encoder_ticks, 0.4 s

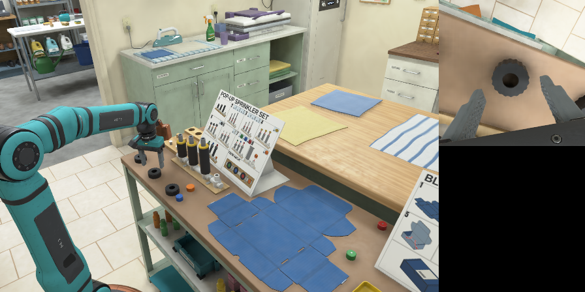R joints -8 -9 118 0 71 -4, 543 66 57, 0 0 -100, -20 98 0, 70. Base. Camera -327 -784 793, 74 45 -49, 50 -87 -4
1959,1943,3388,2046,2856,2006,70,0,0,2048

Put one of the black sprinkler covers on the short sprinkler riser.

1961,1952,3418,2046,2819,1998,70,0,0,2048
